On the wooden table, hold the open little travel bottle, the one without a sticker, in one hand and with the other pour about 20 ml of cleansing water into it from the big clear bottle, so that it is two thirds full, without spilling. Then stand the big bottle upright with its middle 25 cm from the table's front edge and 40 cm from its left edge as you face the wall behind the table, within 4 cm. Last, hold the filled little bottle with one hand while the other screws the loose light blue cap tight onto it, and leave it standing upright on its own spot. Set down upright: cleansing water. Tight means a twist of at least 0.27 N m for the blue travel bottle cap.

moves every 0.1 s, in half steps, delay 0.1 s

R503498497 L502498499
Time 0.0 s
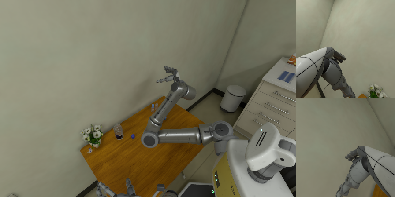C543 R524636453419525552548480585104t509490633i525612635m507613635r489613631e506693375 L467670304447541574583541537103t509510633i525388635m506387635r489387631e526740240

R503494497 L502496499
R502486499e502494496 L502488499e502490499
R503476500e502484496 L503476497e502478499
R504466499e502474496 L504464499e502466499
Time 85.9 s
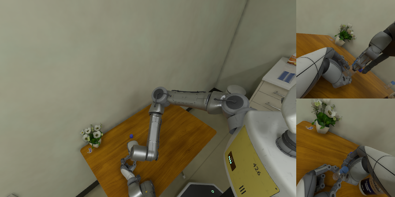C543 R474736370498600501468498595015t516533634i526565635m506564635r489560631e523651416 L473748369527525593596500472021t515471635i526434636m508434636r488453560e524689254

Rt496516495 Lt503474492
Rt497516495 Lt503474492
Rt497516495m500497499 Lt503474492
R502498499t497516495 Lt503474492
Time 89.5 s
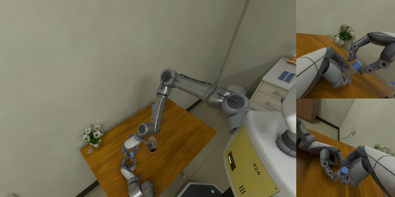C543 R474736370500600499408499462032t515527634i525574635m506575635r489575631e537632437 L473748369527525593596500472021t515472635i526434636m508434636r488453560e524689254

R499496498496396498500 Lt503473492
R499496498497398500500e459502462 Lt503473491
R499496498499398498500 Lt503473491
R502498499500402497500 Lt503473491
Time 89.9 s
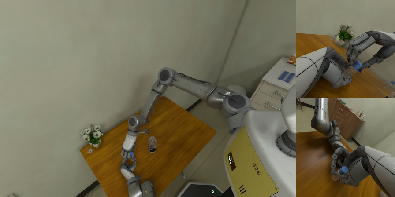C543 R473736370501600498451499413032t515527634i525574635m506575635r489575631e532628433 L473748369527525593596500472021t515472635i526434636m508434636r488453560e524689254

R500496497500436497500 Lt503473492
R502498499500474497500 Lt503473492
Lt503473492
Lt503473491
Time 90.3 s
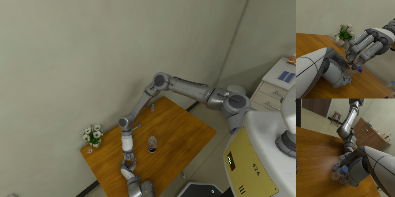C543 R473736370502600499506499400032t515527634i525574635m506575635r489575631e525630425 L473748369527525593596500472021t515472635i526434636m508434636r488453560e524689254

Lt503473491
Lt503473491
Lt503473492
Lt503473492
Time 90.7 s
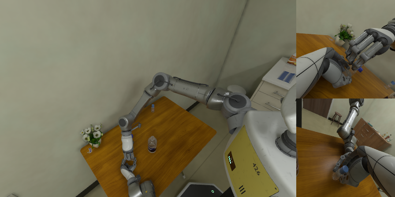C543 R473736370503600499506499400032t515527634i525574635m506575635r489575631e525630425 L473748369527525593596500472021t515472635i526434636m508434636r488453560e524689254

Lt503473492
Rt501505500i500497500m500497500r500498500 Lt503473491
Rt501507500i500496500m500495500r500496500 Lt503473491
Ri500496500m500495500 Lt503473491
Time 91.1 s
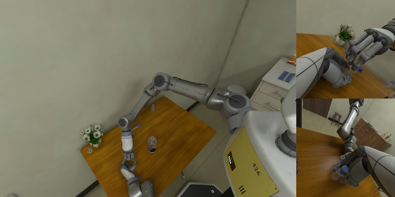C543 R473736370503600499506499400030t515528634i525574635m506574635r489575631e525630425 L473748369527525593596500472021t515472635i526434636m508434636r488453560e524689254

Rt501505500i500496500m500495500r500496500 Lt503473492
Rt501505500i500496500m500495500r500496500 Lt503473492
Rt500500499i500501500m500495500r500496500 Lt503473492
Ri500501500m500495500r500496500 Lt503473491
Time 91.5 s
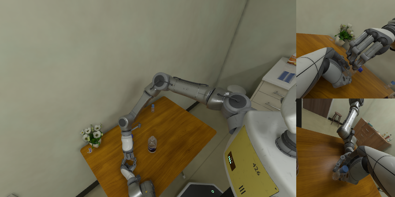C543 R473736370503600499506499400019t516534635i525570636m506568635r489570631e525630425 L473748369527525593596500472021t515472635i526434636m508434636r488453560e524689254

Rt500499500m500498500r500496500 Lt503473491
Rt501508499i499495499m500499499r500495500 Lt503473491
Rt501512497i499493498m500498498 Lt503473492
Rt501510498i499495499m500498499 Lt503473492
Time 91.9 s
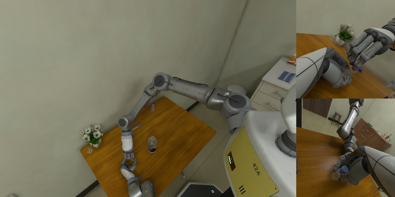C543 R473736370503600499506499400018t516533634i525570635m506565636r489564631e525630425 L473748369527525593596500472021t515472635i526434636m508434636r488453560e524689254

Rt501510498i500494499m500497499 Lt503473492
Rt501511497i499493498 Lt503473491
Rt501512497i499492498 Lt503473491
Rt501513496i499491497m500496498r500499500 Lt503473492
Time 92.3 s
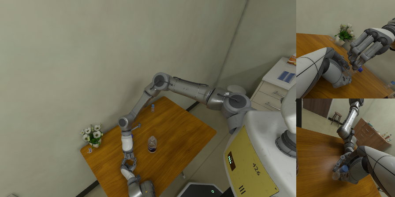C543 R473736370503600499506499400016t516535634i525570636m506565635r489562631e525630425 L473748369527525593596500472021t515472635i526434636m508434636r488453560e524689254

Rt501513496 Lt503473492
Rt501513496 Lt503473492
R502498499500516500500t501513496m500496499 Lt503473491
R503498497500538500500t501513496 Lt503473491
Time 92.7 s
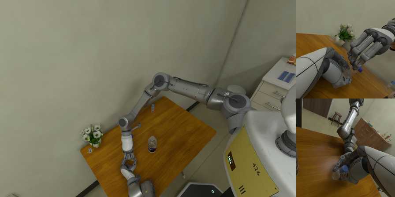C543 R473736371503600499506499400015t516536634i525569635m506565635r489561631e525630425 L473748369527525593596500472021t515472635i526434636m508434636r488453560e524689254

R504498499500562500500t501514496i498490498 Lt503473492
R506498500500580500500t501516495i498490497 Lt503473492
R506498500498588501500t501517494i498489496m500496498 Lt503473492
R504498499500590503500t501517494i499489496 Lt503473492
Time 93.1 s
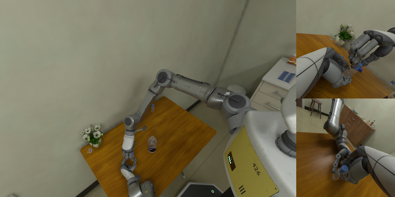C543 R474736371503600498465499406015t516536634i525569636m507564635r489561631e531628432 L473748369527525593596500472021t515472635i526434636m508434636r488453560e524689254

R506498498501592502500t501517495 Lt503473492
R505498496500592500500t501517495 Lt503473492
R505498496500592503500t501517495 Lt503473492
R505498496501592502500t501517494e500538494 Lt503473492
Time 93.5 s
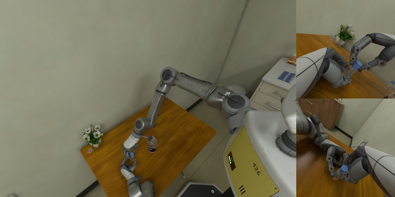C543 R474736371501600497415499448014t516536634i526569635m507564635r489561631e538631438 L473748368527525593596500472021t515472635i526434636m508434636r488453560e523689254

R505498496501592502500t501517494e480534477 L503498500t503473492
R502500496501592502500t501517494 Lt503473492
R502498496501590502500t501517494m500497499e465544456 Lt503473491
R503498495503590500500t501517494i498489497 Lt503473491
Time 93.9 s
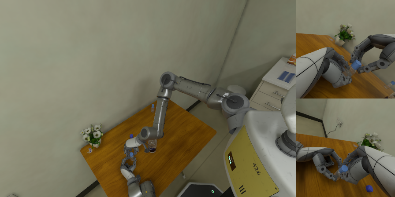C543 R474737371499600496401499513014t516536634i526569635m507564635r489561631e536638435 L473748369527525593596500472021t515472635i526434636m508434636r488453560e523689254

R500498494503592500500t501517494e456546437 Lt503473491
R500498494503592500500t501517494 Lt503474492
R500498494503592500500t501517495e462544435 Lt503474492
R500498494504588499500t501518494 Lt503474492
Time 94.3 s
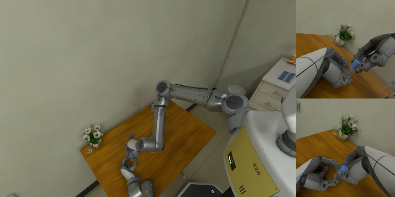C543 R474737370497600497430500572015t516536634i526569635m507564635r489561631e529647425 L473748369527525593596500472021t515471634i526433636m508434636r488453560e523688254

R500498494504562499500t501518494 Lt503474492
Rt501518494 Lt503474492
Rt501518494 Lt503474492
R500498500t501518494 Lt503474492
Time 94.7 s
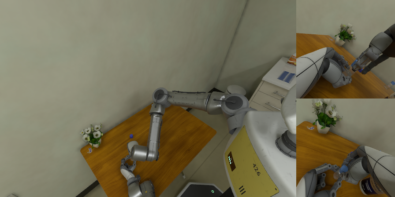C543 R475737370497600500467499595015t516536634i526569635m507564635r489561631e525654417 L473748369527525593596500472021t515471634i526433636m508434636r488453560e523689254

Rt501518494 Lt503474492
R500498497500502500500t501518494 Lt503474492
Rt501518494 Lt503474492
Rt501518494 Lt503474492
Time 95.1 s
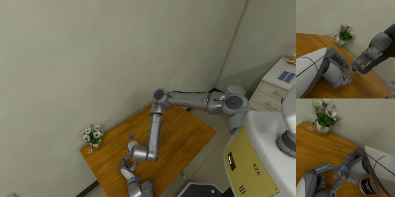C543 R475737370497600500468499595015t516536634i526569635m507564635r489561631e525654416 L473748369527525593596500472021t515471634i526433636m508434636r488453560e523689254

Rt501518494 Lt503474492
Rt501518494 Lt503474492
Rt501518494 Lt503474492
Rt501518494m500498500 Lt503474492
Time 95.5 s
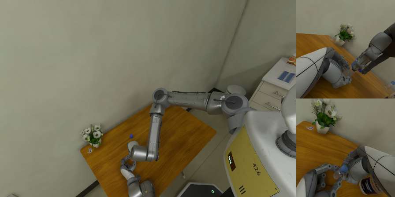C543 R475737370497600500468499595015t516536634i526569635m507564635r489561631e524654416 L473748369527525593596500472021t515471634i526433636m508434636r488453560e523689254

Rt501518494 Lt503474492
Rt501518494 Lt503474492
Rt500511497i499493498m500498499 Lt503474492
Rt500502500i500499500m500499500 Lt503474492
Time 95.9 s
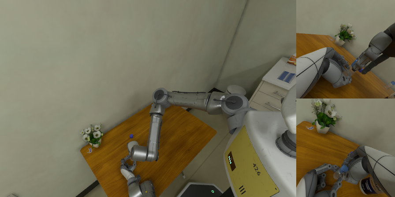C543 R475737370497600500468499595015t516536634i526569635m507564635r489561631e524654416 L473748369527525593596500472021t515471634i526433636m508434636r488453560e523689254

Rt500499500i500501500m500501500r500501500 Lt503474492
Lt503474492
Rt500500499i500501500m500502500r500502500 Lt503474492
Ri500501500m500502500r500502500 Lt503474492
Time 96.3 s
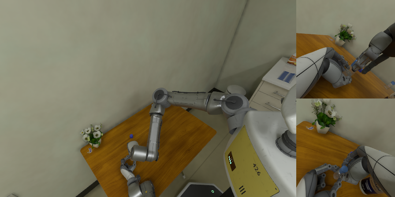C543 R474737370497600500468499595018t516533635i526570635m507565635r489562631e524654416 L473748369527525593596500472021t515471634i526433636m508434636r488453560e523689254

Rt500497500i500504500m500505500r500504500 Lt503474492
Rt499493500i500507500m500511500r500510500 Lt503474492
Rt499492500i499505500m500510500r500511500 Lt503474492
Rt499496500i499502500m500505500 Lt503474492
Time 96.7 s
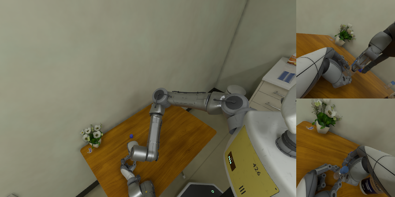C543 R474737370497600500468499595026t515530634i526574635m507570635r489567631e524654416 L473748369527525593596500472021t515471635i526434636m508434636r488453560e524689254

Ri499499500 Lt503474492
Rt500501500m500499500 Lt503474492
R502496499500490500500i500499500 Lt503474492
R501492502500470500500e504480517 Lt503474492
